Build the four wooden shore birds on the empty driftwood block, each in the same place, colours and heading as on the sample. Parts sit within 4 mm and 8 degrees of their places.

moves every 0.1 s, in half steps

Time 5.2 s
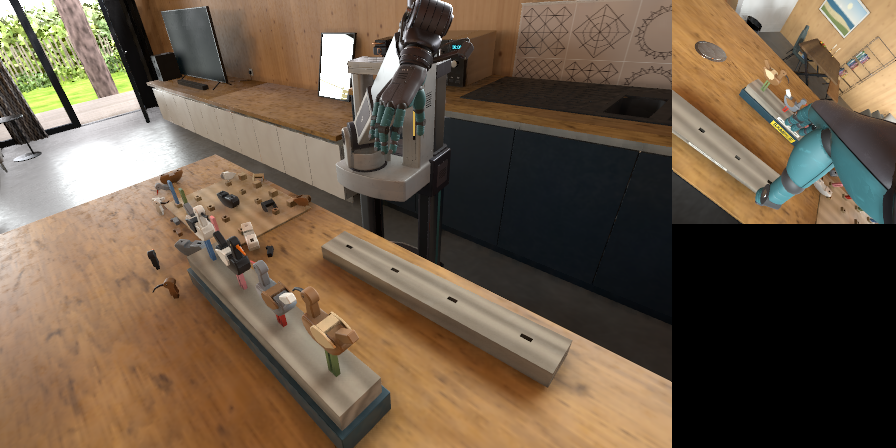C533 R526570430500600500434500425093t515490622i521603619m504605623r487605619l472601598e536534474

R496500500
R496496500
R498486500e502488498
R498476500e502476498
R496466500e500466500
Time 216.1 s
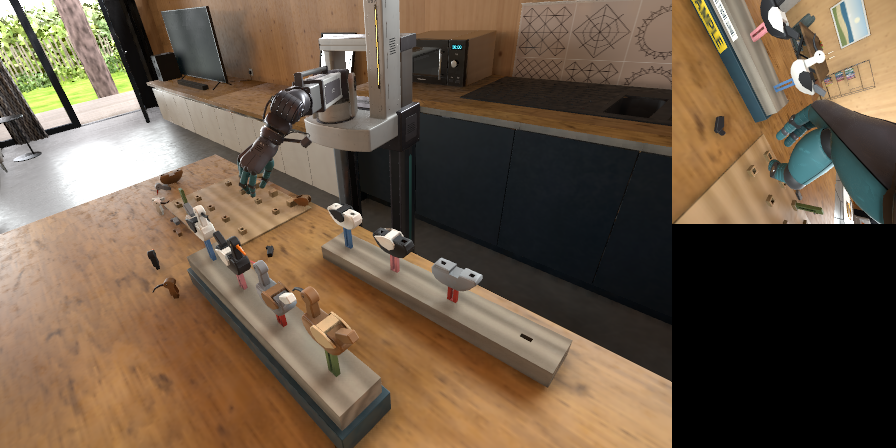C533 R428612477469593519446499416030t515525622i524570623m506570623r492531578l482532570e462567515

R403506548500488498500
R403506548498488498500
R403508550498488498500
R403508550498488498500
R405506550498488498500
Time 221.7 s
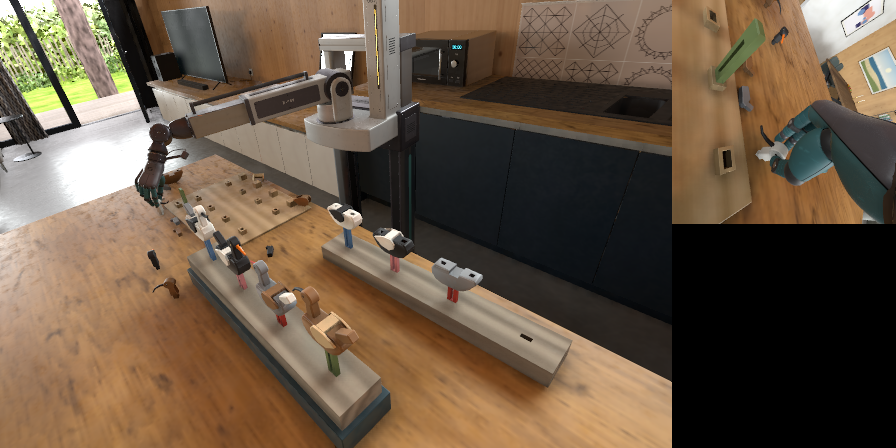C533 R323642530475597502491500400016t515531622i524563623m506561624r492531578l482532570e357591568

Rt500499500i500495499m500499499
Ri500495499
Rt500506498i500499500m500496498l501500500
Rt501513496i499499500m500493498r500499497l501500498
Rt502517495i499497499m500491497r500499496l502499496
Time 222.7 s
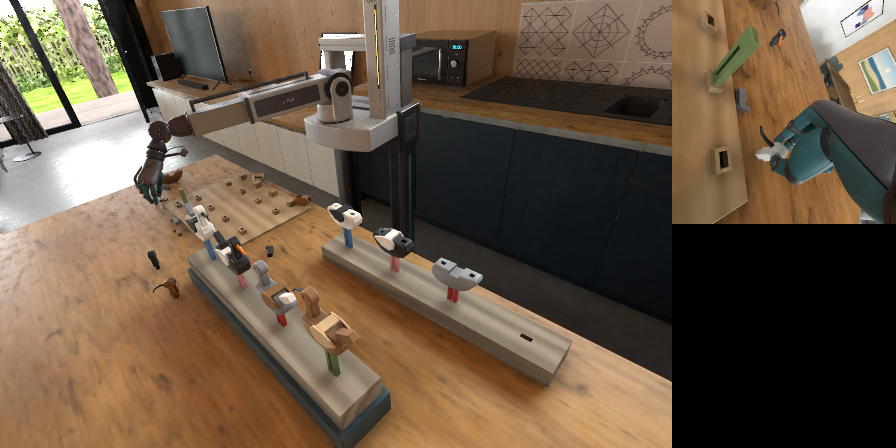C533 R323638530475597502491500400014t515531622i524561623m506559623r492529571l483530562e357589568

R500462500t500510497r500499496l501500497
R500476500m500493497r500499496
Rt500509497r500499496l500501499
Rl500501499
hold
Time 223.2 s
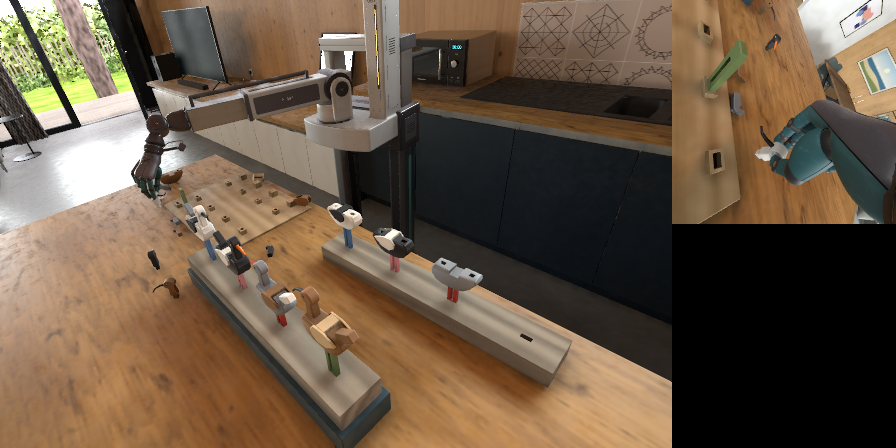C533 R323634530475597502491500400014t515531622i524561622m507559623r492528567l483530559e357584568

R502498498i499498500r500501498
R517482489500502500500
R533464480500504500500
R552448471500506500500i500497499r499501498
R562434466500506500500
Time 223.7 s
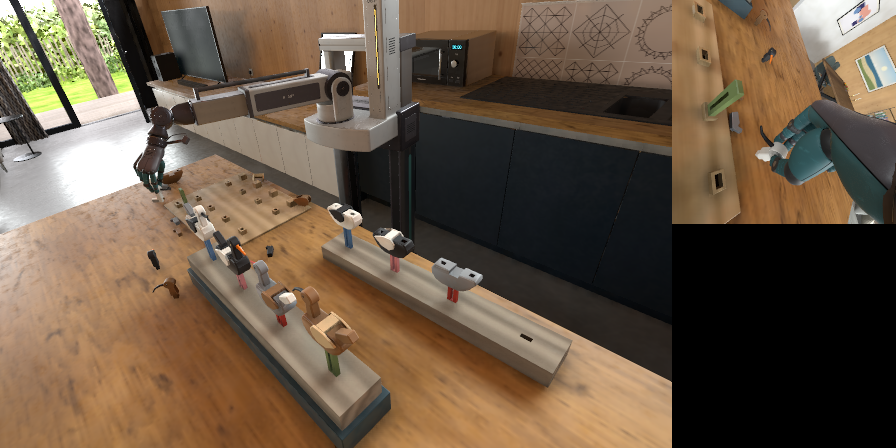C533 R332625525475597503488500401014t515531622i524561623m507559623r492529566l483531558e364578565

R568430464500506500500
R571430463500508500500
R573436459502508500500
R577446455502508500500
R585464454500508500500
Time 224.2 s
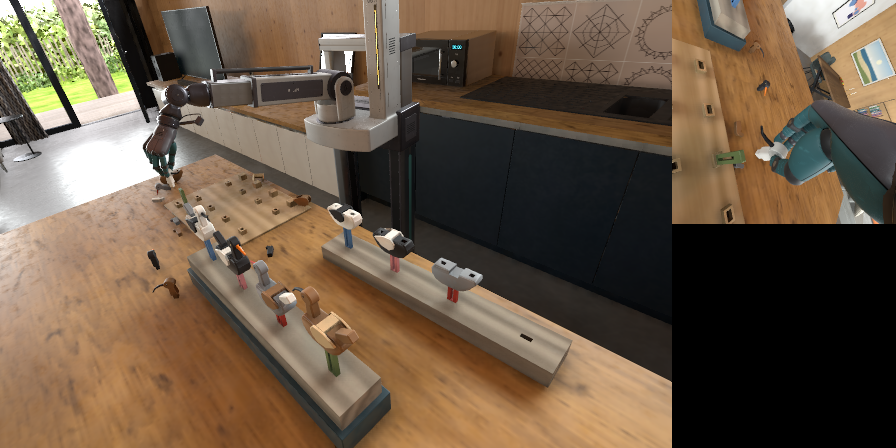C533 R350609516474596506481501402014t515531622i524561622m507559623r492529566l483531558e384563556

R591480452500510500500
R591488450500510498500
R592492448500510498500
R592494448500510500500
R593492450500508500500
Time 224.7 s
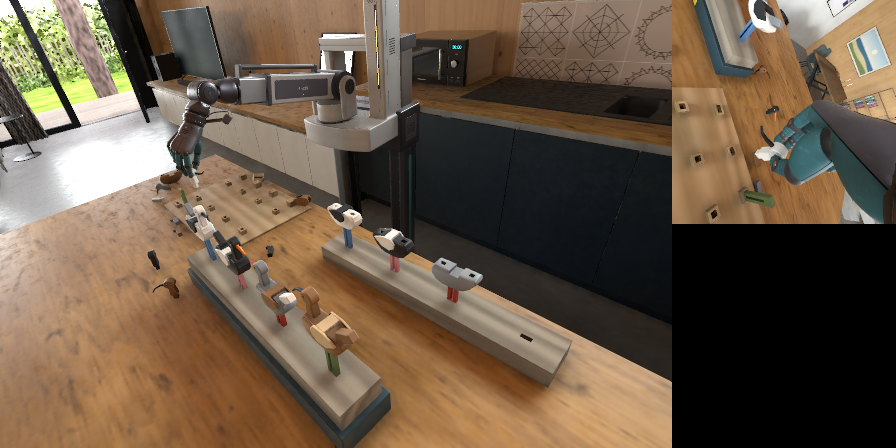C533 R379605500475596509471501404014t515531622i524561622m507559623r492529566l483531558e409560544

R596492448500508498500
R591492450500510498500
R594492448500510500500
R591492450500510500500
R593492450500508498500
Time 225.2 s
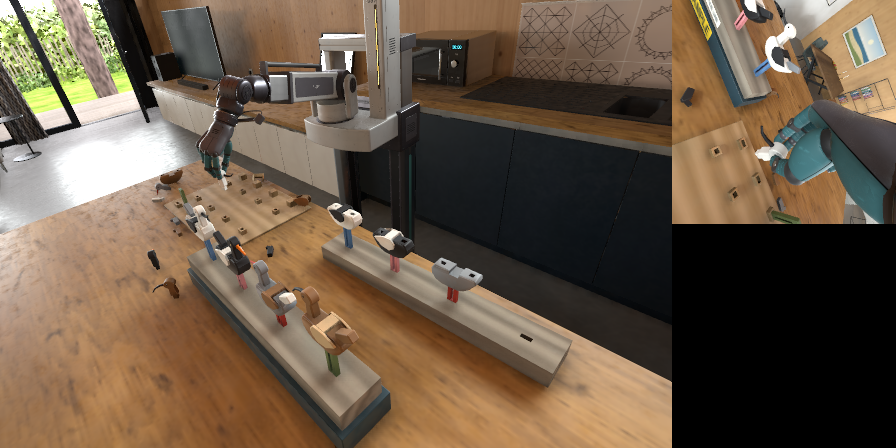C533 R405603487476596512461502408014t515531622i524561622m507559623r492529566l483531558e433558531

R591492450502508498500
R592492448502510500500
R591492450500510500500
R593492450500510498500
R591492450500510498500
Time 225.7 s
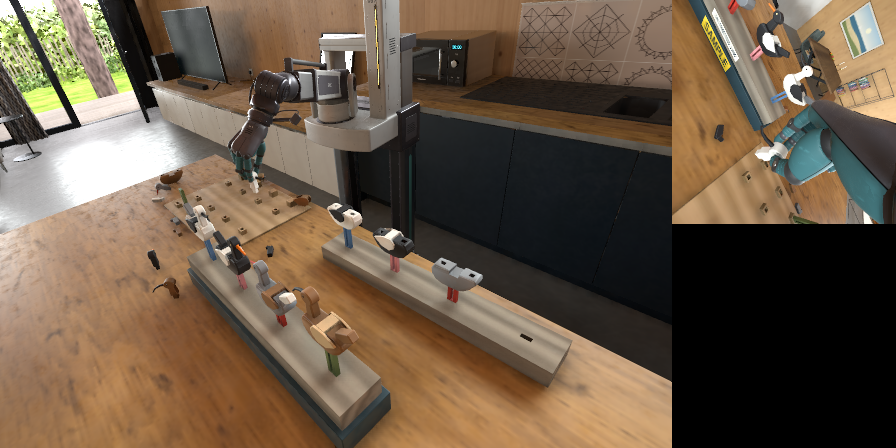C533 R429601474477596515454503411014t515531622i524561622m507559623r492529566l483531558e456556517

R591492450500510500500
R590492450500508500500
R591490450500508498500
R591490450502510498500
R593492450502510498500
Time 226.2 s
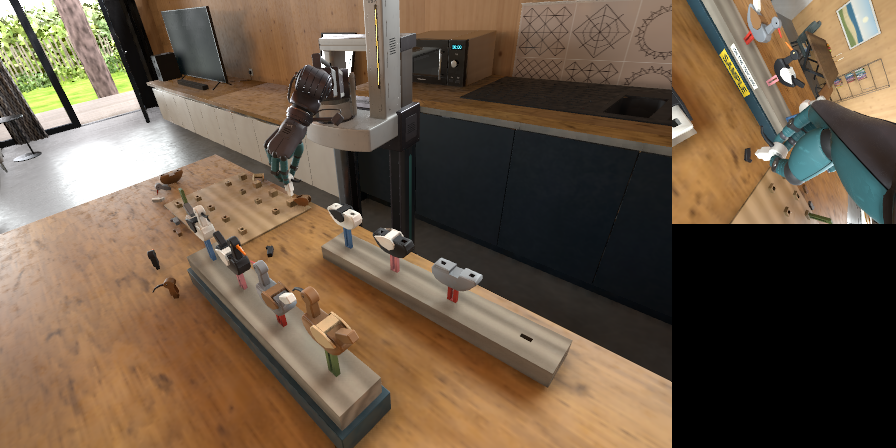C533 R458598459478596518445503417014t515531622i524561622m507559623r492529566l483531558e479553501

R591492450500510498500
R591492450500510500500
R590492450500510500500
R590494450500508498500
R587498452500508498500i499498500
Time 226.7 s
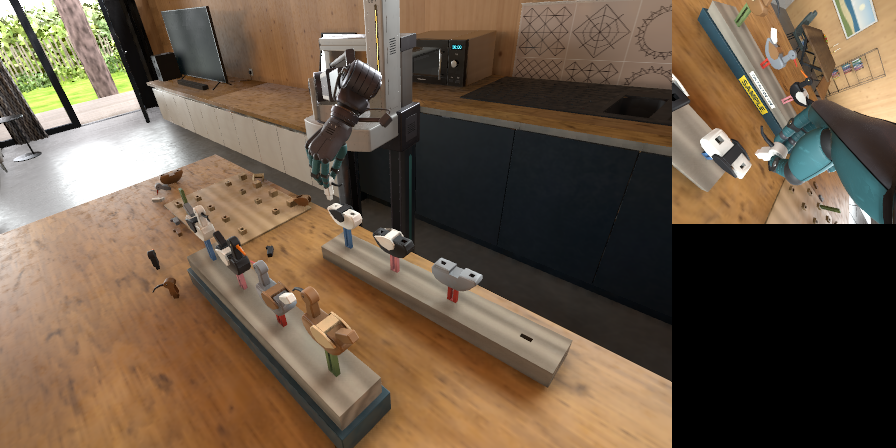C533 R482596446480596520438503422014t515531622i524561622m507559623r492529566l483531558e502551485

R573502461502508500500
R558508468502506498500
R531520480500504498500
R508528495
R498520500
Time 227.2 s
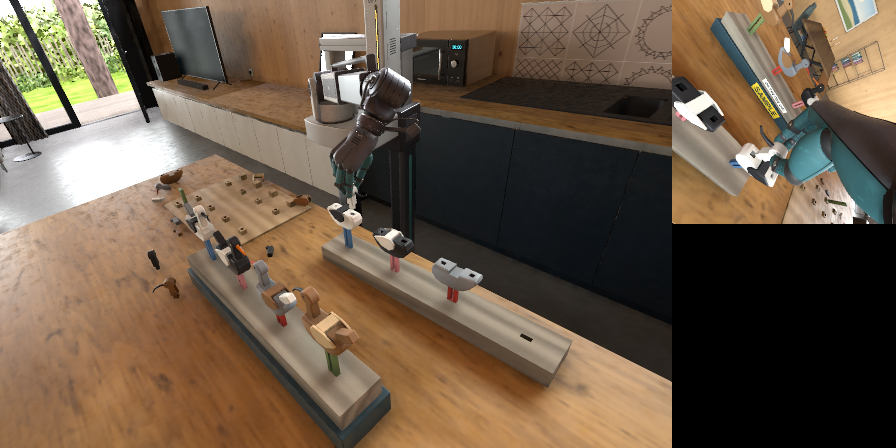C533 R495601439481596522434504425014t516531622i523561623m507559623r492529566l483531558e515554476

hold
R496500500
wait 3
R496498500
R494498502
hold
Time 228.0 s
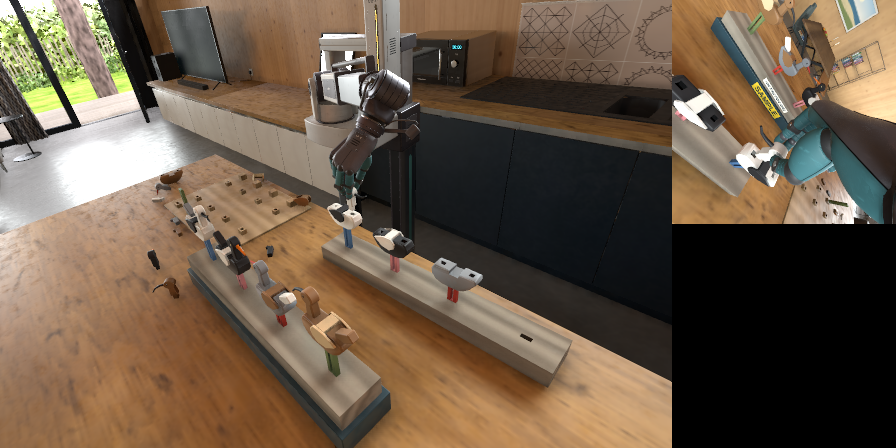C533 R495601439481596522434504425014t516531622i523561623m507559623r492529566l483531558e514555476

hold
hold
R496502500498500500500
R496504498496502500500
R496506498496502498500
R496508500
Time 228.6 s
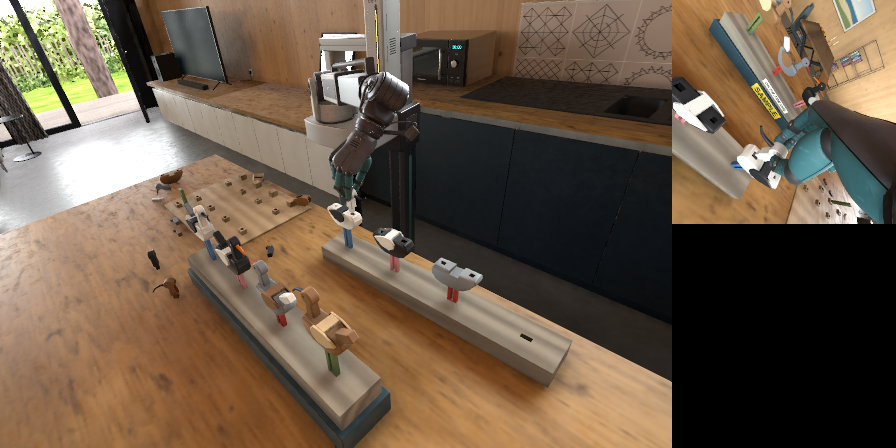C533 R495602439482596520433503426014t516531622i523561623m507559623r492529566l483531558e514556476

R496506502498500500500
hold
hold
hold
R496500500500500498500
hold
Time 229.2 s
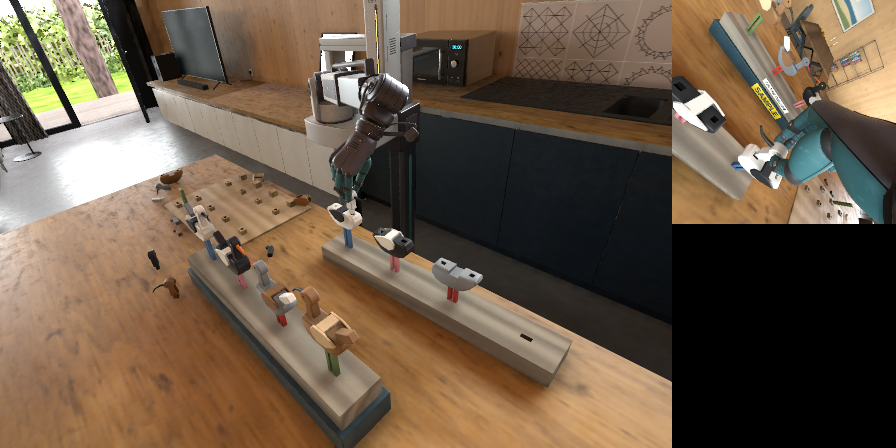C533 R495603439482596520433502426014t516531622i523561623m507559623r492529566l483531558e514557477

R496504500500500498500
R498508500
R498508500
R498506500
R498504500
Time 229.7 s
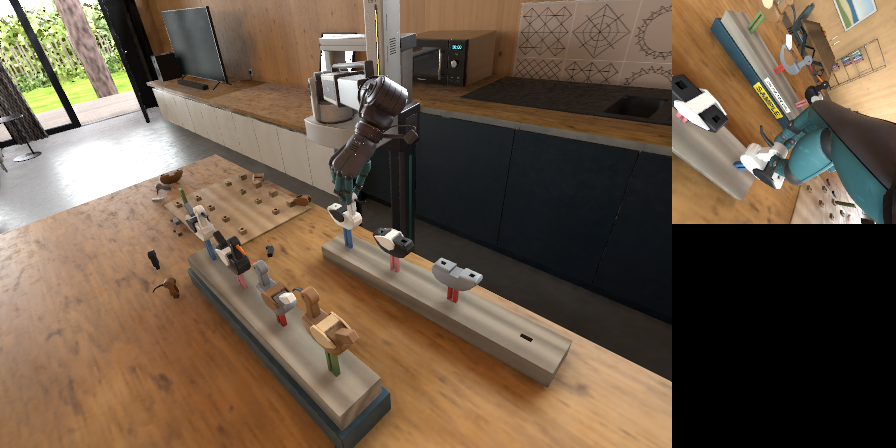C533 R495605439483597520433503426014t516531622i523561623m507559623r492529566l483531558e513558477

hold
hold
hold
R496504500
R496510500
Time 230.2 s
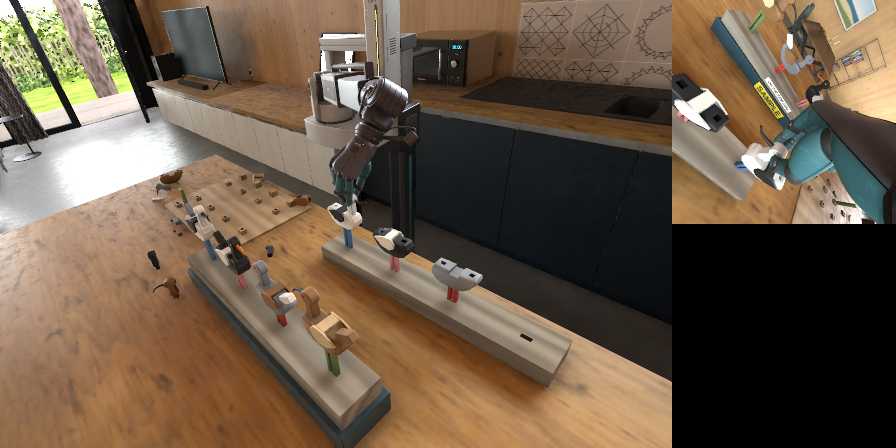C533 R495606439483597520433503426014t516531622i523561623m507559623r492529566l483531558e513558477

R496510500
R498510500
Rt500508498i500498500
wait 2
Rt500506498m499495498
Rt500502499i500499500m500498499r500500499
Rt500499500i500501500m500501500r500500499l500500499
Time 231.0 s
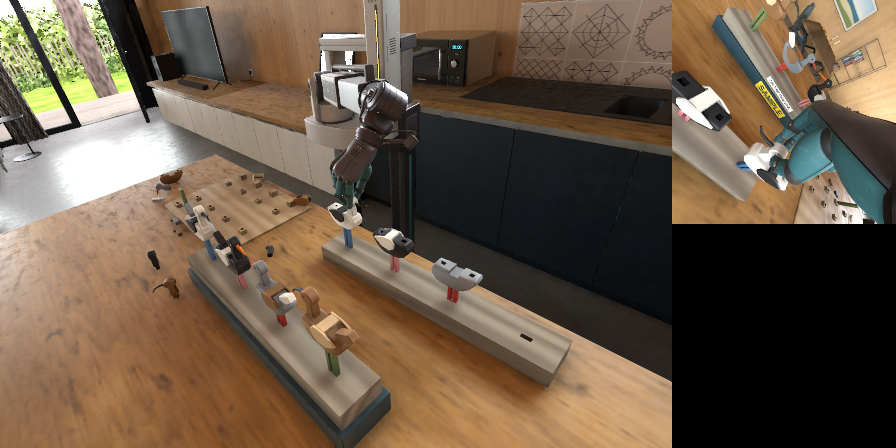C533 R495607439483597520433503426015t515530622i524561623m506559623r492529566l483531558e514560477

Rr499500500l499500500
Ri500502500m500501500r499500500l500500501
R496500500t500499500m500501500r500500501l501500501
Rt500497500i500503500m500503500r501500500l501500500
Rt500494500i500506500m500508500r500500503l501500503
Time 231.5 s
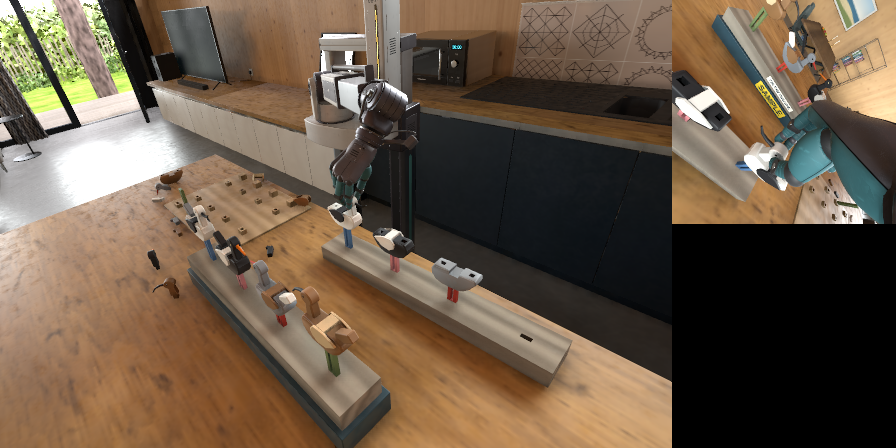C533 R495608439483597520433503426021t515528622i524564623m506562624r492529567l483531558e513560477

Ri500507500m500510499r500500505l500500506
Rt500498500i500505500r500500506l500500505
Rm500503500r500500505l500501508
Rr500501503
Rr499501503l500501503
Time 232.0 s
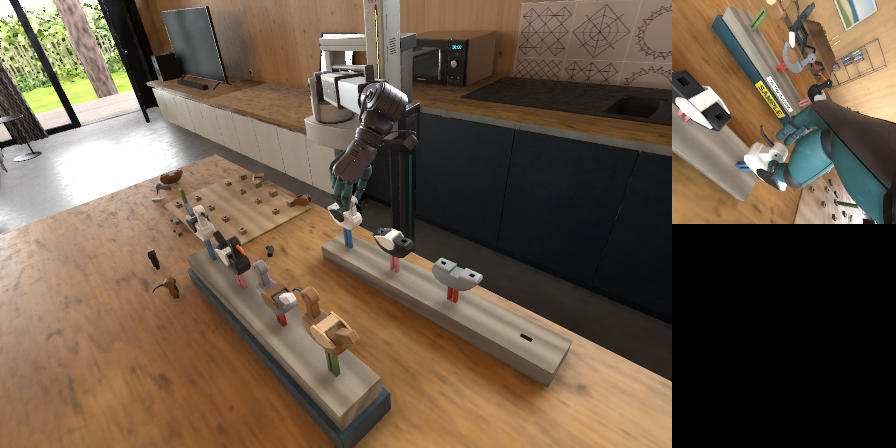C533 R495608439483597520433503426032t515524623i524570623m507571623r492530575l482531568e513560477

Rr499501502l500501502
Rr500501502l500501502
R496492500r500501502l500501502
R496486500l500501502
R498482502
R498480502
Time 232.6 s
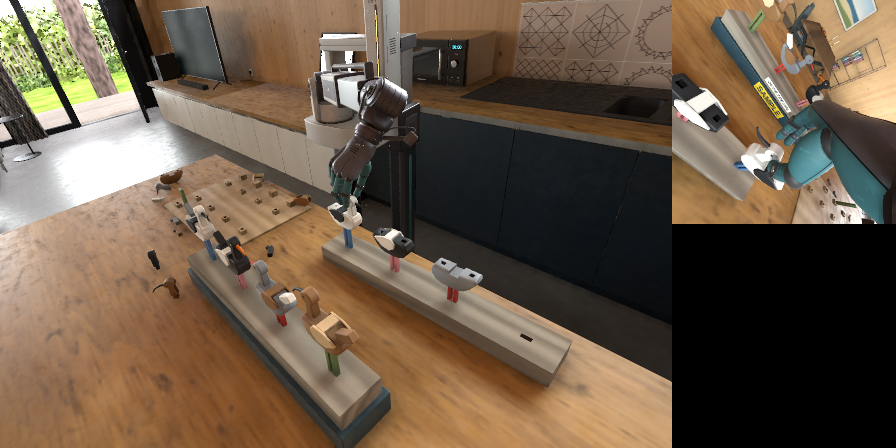C533 R495605439483597520433503426031t515524623i524571623m507571623r491531578l482532570e513558477

R498474500
R496470500
R496480500
hold
hold
hold
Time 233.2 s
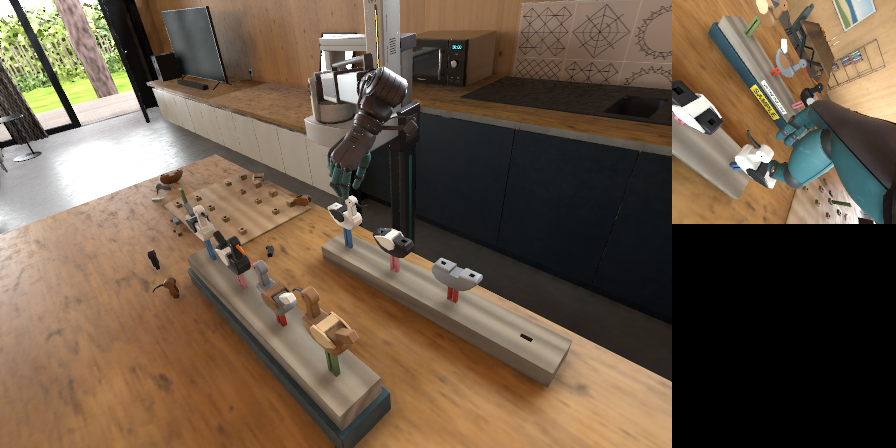C533 R495600439483597520433503426031t515524623i524570623m507571623r491531578l482532570e513554477

hold
Rt500499500i500502500m500499499
Rt500492501i499510500m499492496
Rt499480502i496522499m498481487
Rt500474500i495527496m499473478
Rt500476499i493522495m501478474
Rt500483497m501485477
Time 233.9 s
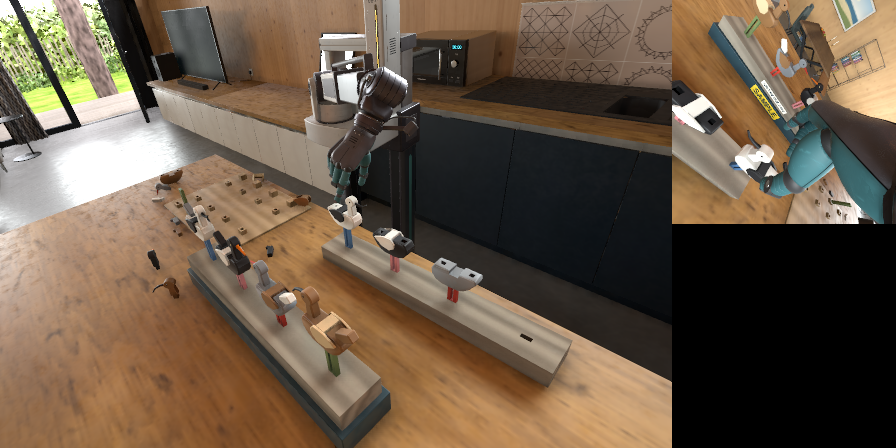C533 R495600439483597520433503426057t515499624i518598620m505544602r491531578l482532570e513554477

Rt500491498
Rt500496499m500496493
hold
R484504503502504500500t500504500i500497501
R461510509504512502500t500508500i500494502
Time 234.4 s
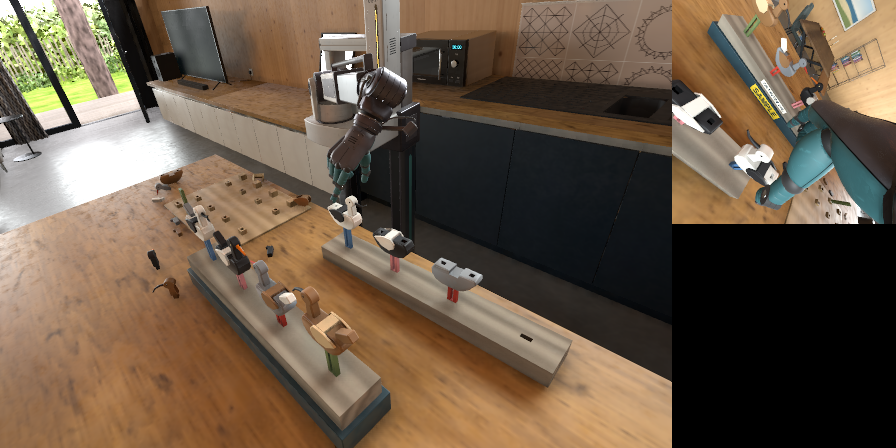C533 R493600440483596520432504427063t515491622i515602619m506536587r491531578l482532570e513554477

R435520516506522504500t500511500i500491502
R414526520508528507500t500511500i500490502
R400530523510532507500t500511500i500491502
R398534525510534507500t500511500i500496501
R402542524510532507500t500509500i500495501
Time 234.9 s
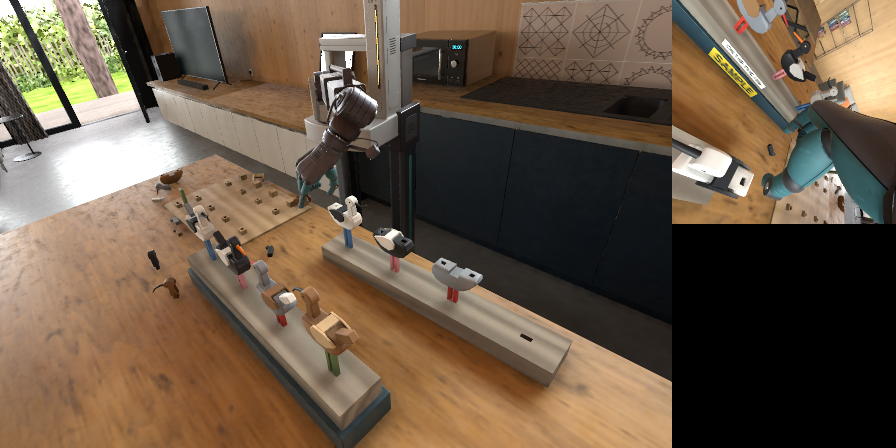C533 R471608446485594531415504447040t515508622i516590622m506536587r491531578l482532570e497561473

R406554522512530505500t500507500i500493501
R412564520512528505500t500505500i500490501
R417572519510528505500t500504500i500489500
R421574519508526503500t500504500i499489500
R423574519508524503500t500504500i499491500
